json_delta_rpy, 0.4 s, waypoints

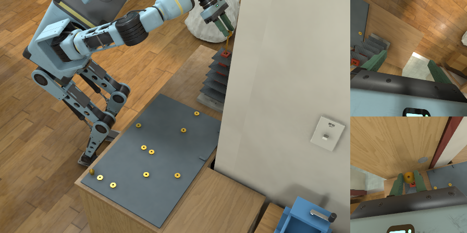R 692 -63 1136, 69 -22 -69, -30 -95 0, 28. L 567 162 1130, 0 0 -100, 0 100 0, 110. Base. Camera 854 -1401 2143, -17 64 -75, 96 29 2

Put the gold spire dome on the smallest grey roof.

{"right": {"position": {"x": 0.0, "y": -0.6, "z": -40.0}, "rotation": {"roll": 0.0, "pitch": -0.1, "yaw": 0.0}, "grip": 0.16}, "left": {"position": {"x": -0.2, "y": -0.2, "z": 0.1}}}
